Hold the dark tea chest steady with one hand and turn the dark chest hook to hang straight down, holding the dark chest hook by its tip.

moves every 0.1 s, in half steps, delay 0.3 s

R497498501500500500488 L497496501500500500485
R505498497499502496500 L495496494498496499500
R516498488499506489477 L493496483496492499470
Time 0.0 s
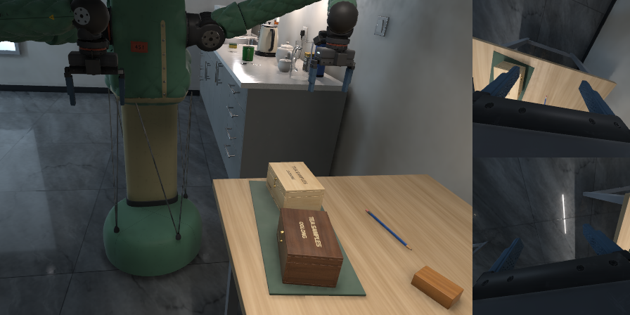C526 R415577469500600500596500526110e291536487 L579568518500600500596500527110e595484641

R533498475500514479500 L486494466496484501500
R552498462501520469486 L481494446491474501500
R573496448503524459500 L476492423489468503500
R592496435506526456489e533540483 L471492407487466502500
R606494424507528452500e545544478 L467490391487464502500
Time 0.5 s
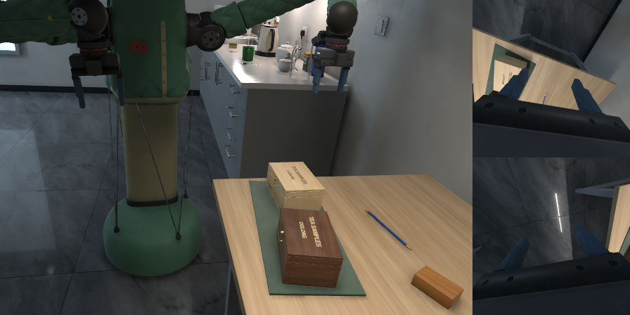C526 R420576465510599500598490520077e291538487 L577568512500600497594501535080e594482637

R613494420509528452488 L465490384486462504500
R614492419511526451500 L464490382486462506500
R618490420514526450489 L463488379486462506500
R615490421515524452500e574564477 L462490381485464508500e463502385
R615490421516524450488e583566478 L462488381485464508500e474524391
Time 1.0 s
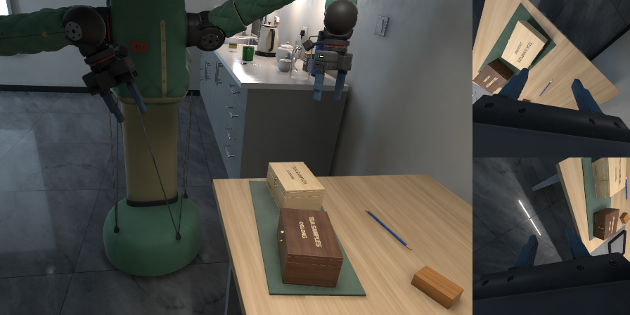C526 R447576446548588500588452495052e299548483 L570567485500599487577509563080e587472615

R615488421518522451500e590572482 L464488382485464508500e484546397
R617486422520520450489e601580486 L465488380484464510500e477544392
R619486422522518450500e617586489 L465490378484464510500e460530389
R618488424524516451500e627590496 L463490377486464512500e458536388
R612486431524514451500e635592503 L463488384486464512500e464546394
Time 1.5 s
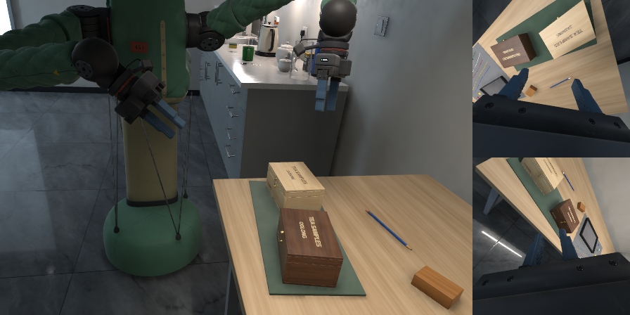C526 R477574425579561498558424469020e318563478 L561565453499597475552521583080e579473590

R608484438525512449500e644592514 L467488391486464512500e459544403
R595486452523508453500e638586523 L473490407486466512500e458536413
R582486465525506455500 L474488423486470512500e472548424
R557488478520506464500 L482490444489476509500e490558444
R540492492512504475500 L488492465492482506500e497558455
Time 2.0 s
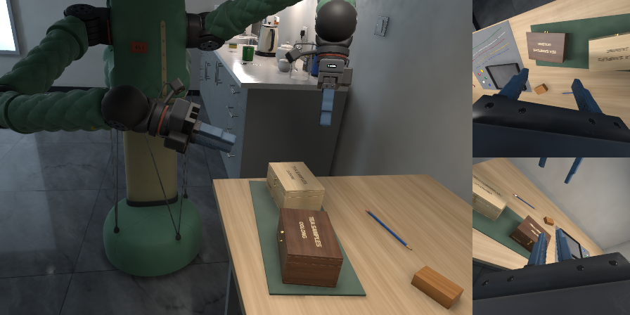C526 R507572406597523498518418446018e347583477 L552564422499593464520535591080e570479568

R520492498507502485500 L493494481495490503500e494542465
R506492500
hold
hold
hold
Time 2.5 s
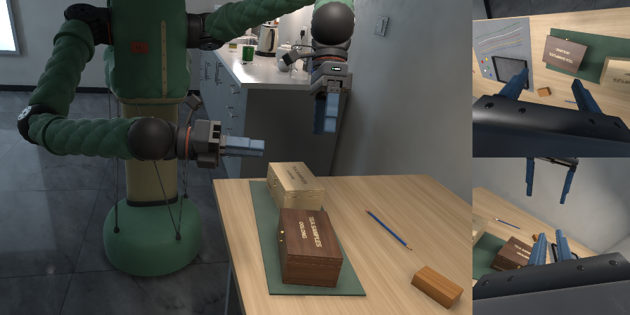C526 R519570401600501497499424436018e368597482 L549564411499591458503542591080e568487559

R497498501
hold
R495494503 L495494503
hold
hold
R497496503 L497494503
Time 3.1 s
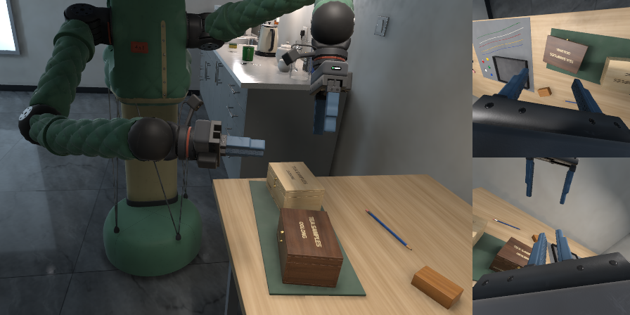C526 R519570401600500497498424436018e368597482 L549563411499591458503542591080e568487559

hold
hold
R497502503e522510503 L497504501e493530477
R497514503e522522503 L497514501e493540477
R497528501e522534503 L497528503e493552477
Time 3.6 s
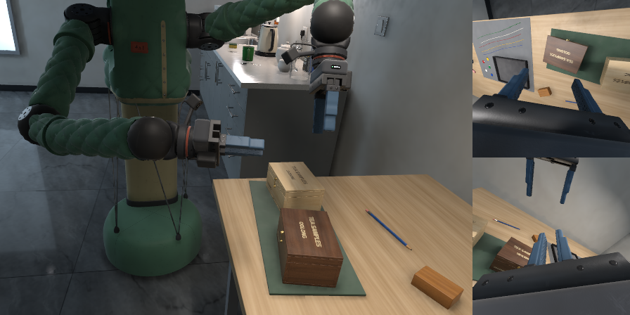C526 R519570401600500497498424436018e368597482 L549563411499591458503542591080e568487559

R497536501e522540503 L497536501e493560477
R497546501e522548505 L497548501e493566477
R496550501e521552507 L497550501e493566477
R496546501e522550505 L497546503e493566477
R497540503e520546502 L497540503e492564479
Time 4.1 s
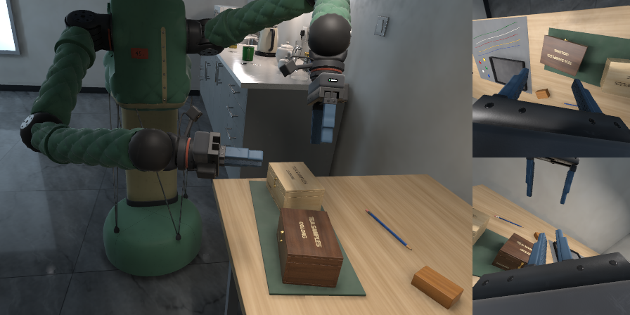C526 R519578402600500497498424436018e368603482 L549570411499591458503542591080e568493559

R497536503e520544502 L497538503e492564479
R497538501e520544502 L497540503e492562479
R497538501e520544502 L497540501e492562479
R497542501e520546504 L497542501e492564479
R496540501e520546504 L497538501e492562479
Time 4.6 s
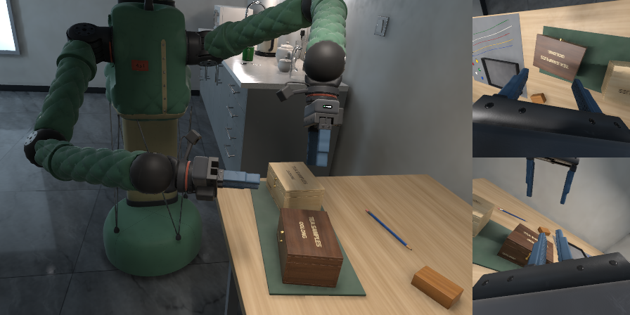C526 R519590402600500497498424436018e368616483 L549583411499591458503542591080e568505559

R497538501e518544504 L497538503e492560479
R497538503e518544502 L497538503e492562479
R497538501e518546504 L497538501e492564479
R497540501e520546504 L497540501e494564479
R497538501e520544504 L497538501e494562479
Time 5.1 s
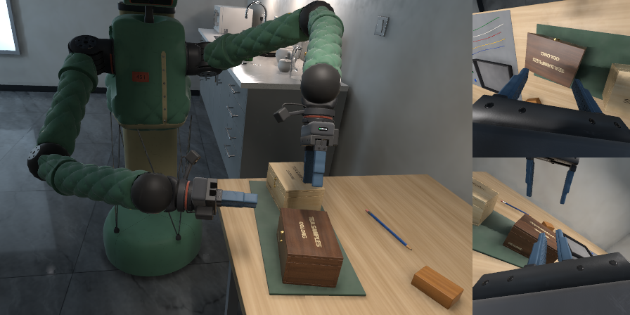C526 R519602402600500497498424436018e369627483 L549595411499591458503542591080e568516558

R497534501e518542504 L499536502e494558479
R497530503e516540501 L497530503e491556481
R497520503e515532499 L497520503e491552482
R497506501 L497506501
R497498501
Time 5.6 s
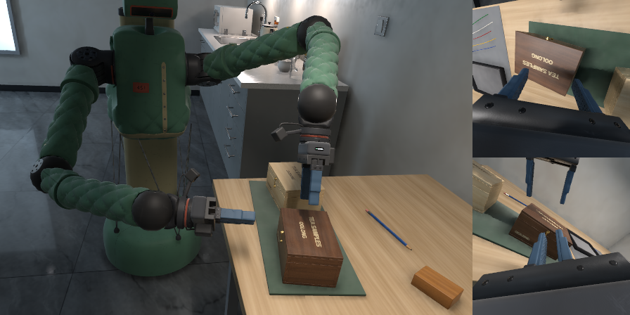C526 R519613401600500497498424436018e369638483 L549606411499591458503542591080e568528558

hold
hold
hold
R504498499 L500512500499500502500
R510500501 L500526500
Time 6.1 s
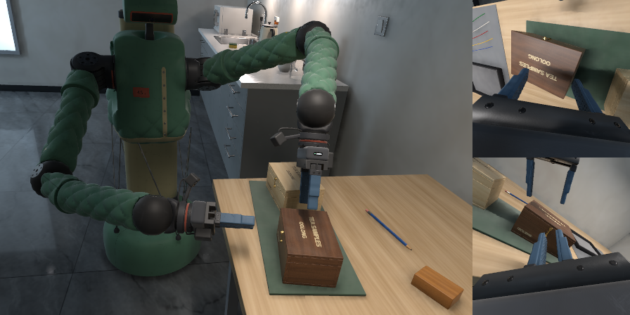C526 R519615402600500497498423436018e368642482 L549608411499591458503542591080e567532559

R515500500 L500538500
R515500500 L497542501
R514498502 L497536501
R514500502 L497524501
R513498500498502499500 L497518503
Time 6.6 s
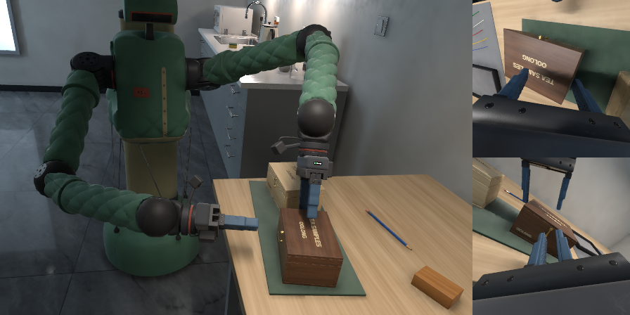C526 R521616401600500497498424436018e371642483 L549614410498591458503542591080e568534558

R513498500 L497514503500500500497
R513500500 L497512501
R515502500 L497516501
L497516503504500499497
hold
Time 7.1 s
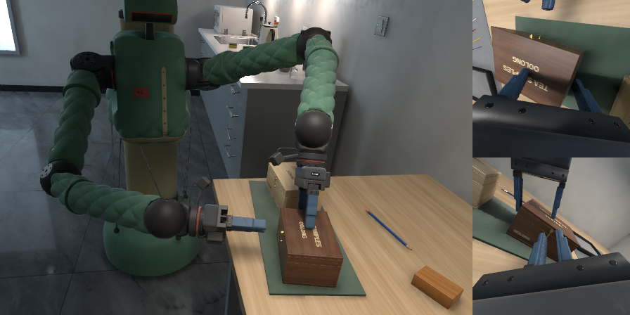C526 R526616401600500496498423436018e375642483 L549620410498590456502544590079e569537557

L497516503
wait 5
R497494501
hold
hold
hold
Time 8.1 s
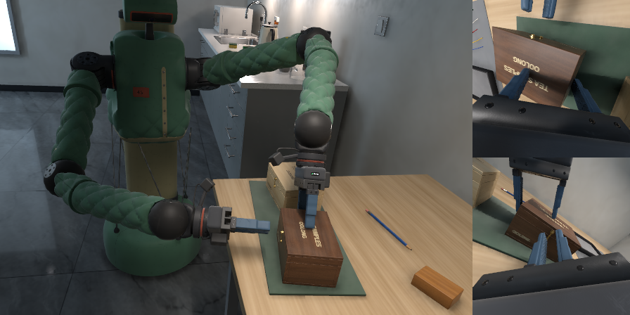C526 R527617401600500496498423436018e378641483 L549620410498589455502545589078e569537557

hold
hold
L497518503
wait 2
R516498501496500499500
R534498500494500500500
R537498501
R523496499498502499500
R513496500
R506496502
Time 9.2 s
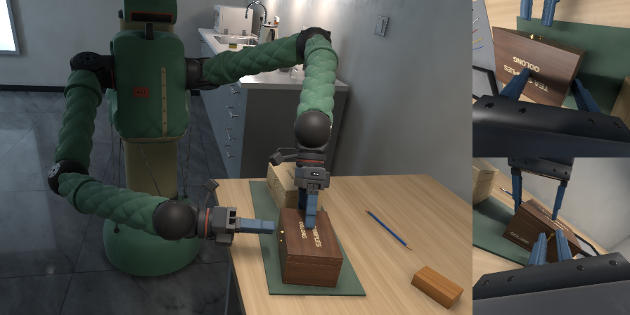C526 R531617401600500497498422438018e382641484 L549620410499589455502545589078e569537557

R500496500 L497518503506502500500
hold
R499498502500500500497
hold
hold
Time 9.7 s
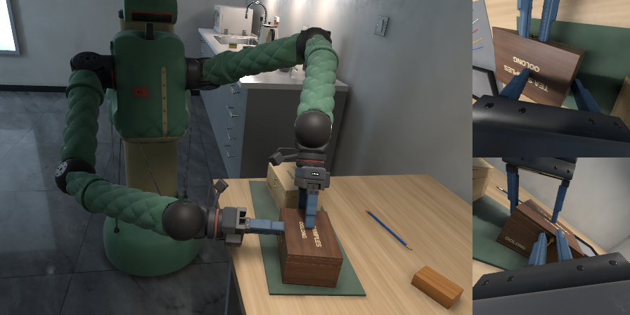C526 R535617401600500496497421439018e386640484 L549620410498589455503545589078e569537557

R498494499500500500497
hold
R500496500500500500497
hold
hold
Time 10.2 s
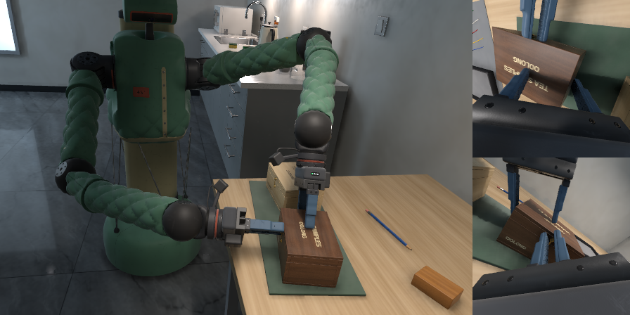C526 R535617401600500496498421439013e386640484 L549620410498589455503545589078e569537557

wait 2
R499496504492502499500
R498498506481502500500
R498500508470500501497e511506506
R498502512464500501500e513508506
R498502512464500501500e514512509
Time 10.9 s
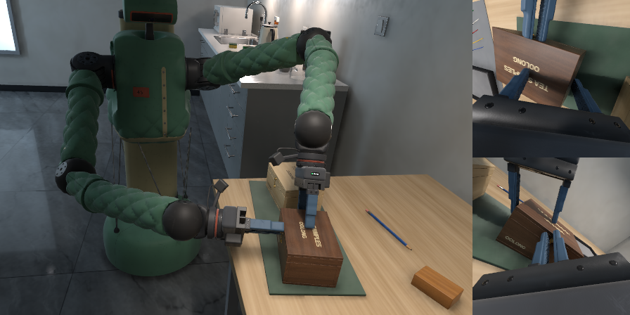C526 R535617401600500496497419442009e386640485 L549620410498589455503545589078e569537557

R498504512463500503500e515510507
R498506512463498505500e513506506
R498506514465498506500e510504503
R498508512467498506500
R499508510466498508500
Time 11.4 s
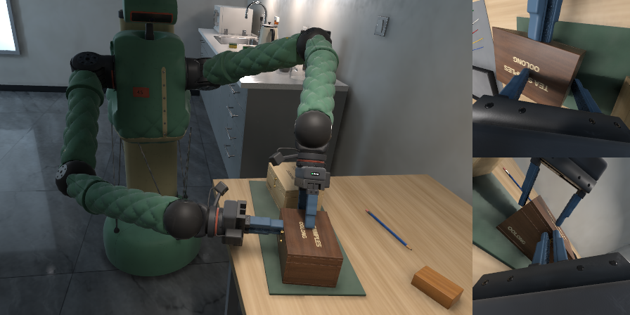C526 R535618403600500496499405470009e385643485 L549620410498589455503545589078e569537557

R498508508464498508500
R498510508463498505500
R498510508463494505500
R496510505465488506500
R497510503464484508500
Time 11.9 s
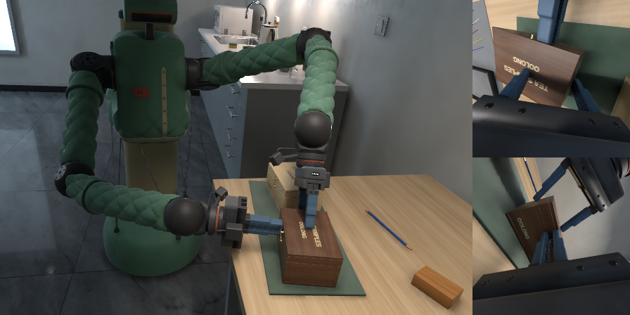C526 R535620405600504497504400502009e384643486 L549620410498589455503545589078e569537557

R497510503464484508500
R497508501466486508500
R498508499464488508500e523472495
R498508499464490508500
R497508497462492507500
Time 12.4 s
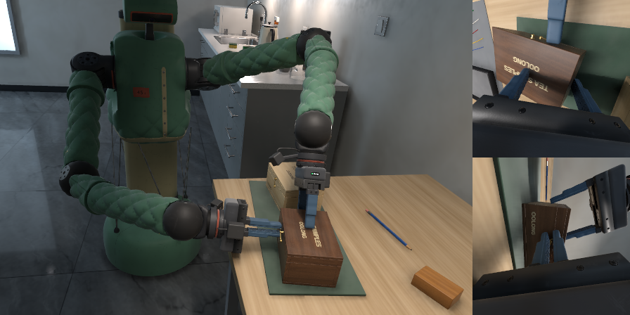C526 R535622407599509507506406535009e388643486 L549620410498589455503545589078e569537557

R497510497462494507500
R497508497462496507500
R497508495463496509500
R497508495463494511500
R497508495464492514500
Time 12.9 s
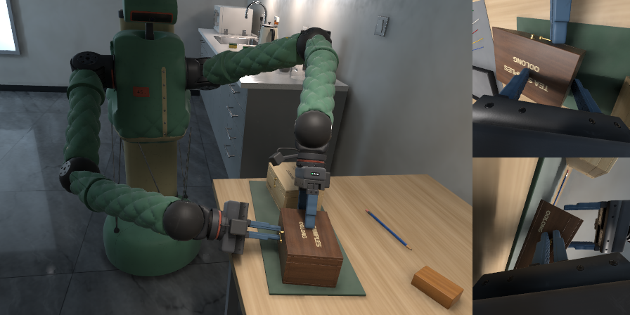C526 R534625407598518511507424564009e389639485 L549620410498589455503545589078e569537557

R496506492464492514500
R496506492464492514500
R497506491464492514500e514466490
R497506491464492514500
R497504491465494512500
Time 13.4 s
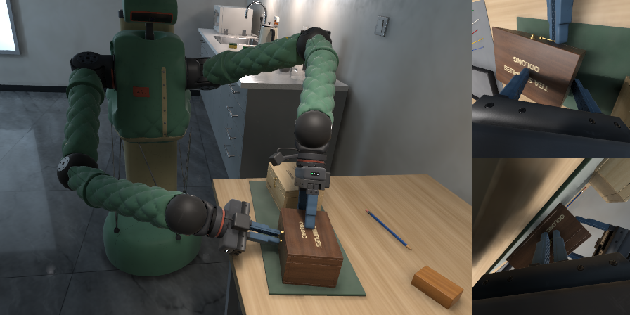C526 R534628406595531510508449586009e389635483 L549620410498589455503545589078e569537557

R497502489463496511500
R497502489463496511500
R498502487465496512500
R498500487467496511500
R498500487470498507500
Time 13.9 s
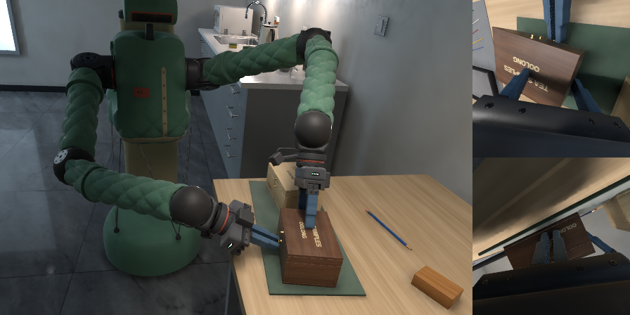C526 R534630404590544504505481598009e388629481 L549620410498589455503545589078e569537557

R498498487473500506500
R498496487475502505500
R498494487478502504500
R499494491484502503500e509486499
R498494493489502503500e511488499
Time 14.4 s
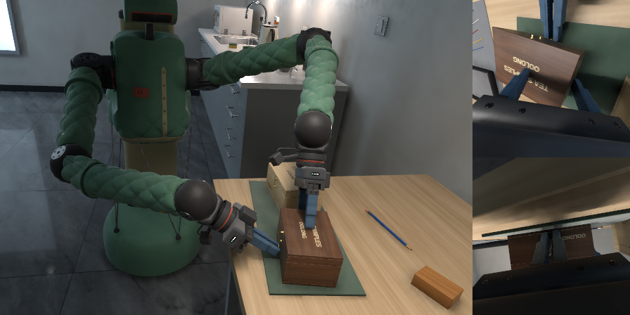C526 R533632401586551493503509600009e387626479 L549620410498589455503545589078e569537557

hold
R498494499496502499500
hold
R499494502
R499494502500500500509
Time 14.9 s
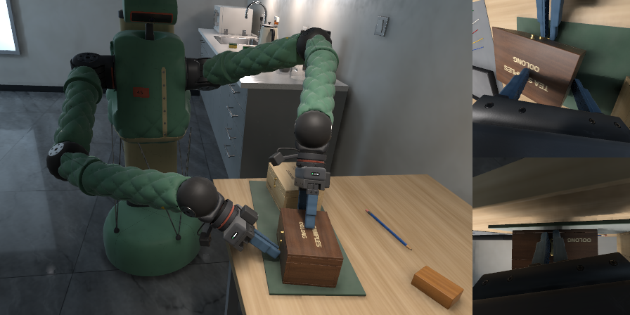C526 R533632399584553487503519598009e385623478 L549620410498589455503545589078e569537557

hold
hold
R497496503
L497516503506500500505
L496514505
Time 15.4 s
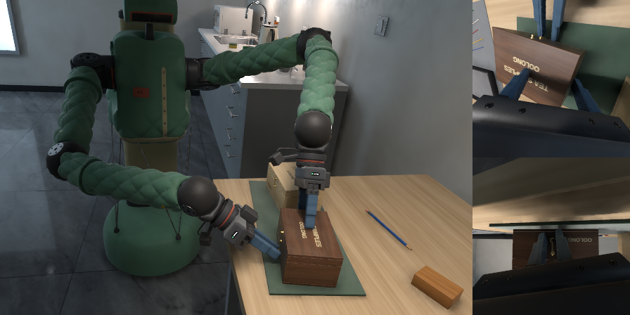C526 R533632398584553486504520598018e385623478 L549620410498589455503545589078e569537557

R496496501 L498510506
R487492502 L498500506
R476488503501500498537 L499486510506500500507
R462480507 L498464512
R454470513 L496436511
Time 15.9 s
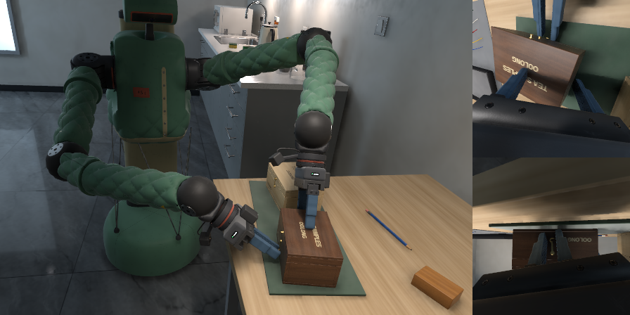C526 R533632399584552486504520598018e385623478 L549620410498589455503545589084e569537557

R443452515 L496418513
R441440519 L496414513
R448434519 L498420514
R459438518e473478492 L500428513
R470450516 L501442511
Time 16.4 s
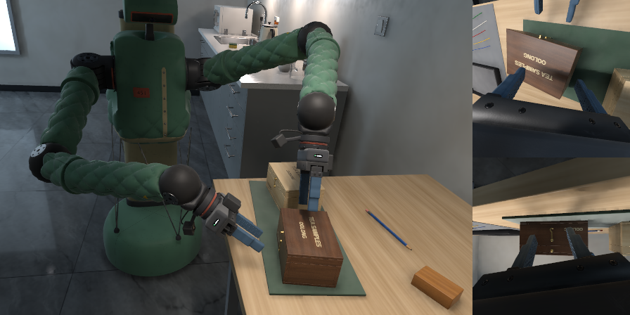C526 R522624401584552486504520598055e374624476 L549607413498590457502543590091e569532560

R477462512 L499456508
R489482507 L496476505
hold
hold
hold
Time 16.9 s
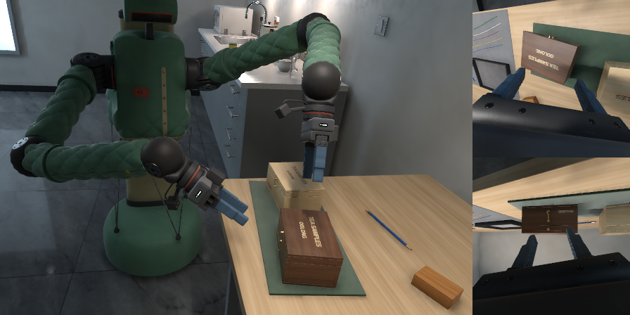C526 R514612404584552486504520598055e363619474 L550593415498591458502542591091e569526564

hold
hold
hold
L497496503
R497498501
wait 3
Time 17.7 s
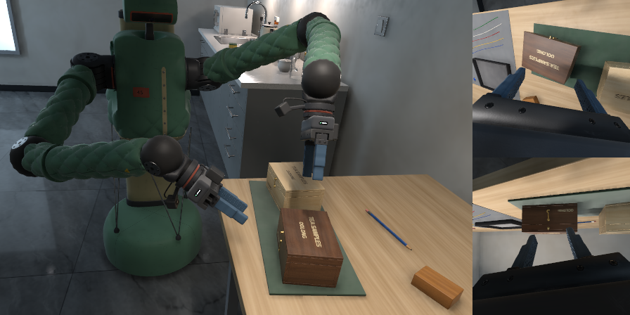C526 R514612404584552486504520598055e363618474 L550592415498591458502542591091e568525565

hold
hold
hold
hold
hold
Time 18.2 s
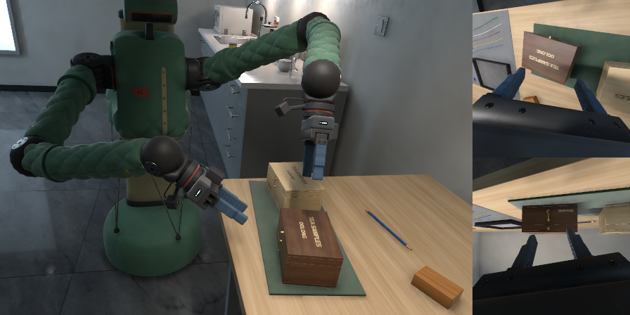C526 R514612404584552486504520598055e363619474 L550592415498591458502542591091e568525565

hold
hold
hold
hold
hold
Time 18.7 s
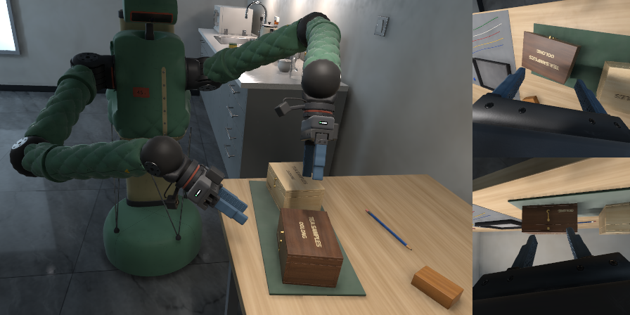C526 R514612404584552486504520598055e363619474 L550592415498591458502542591091e568525565

done
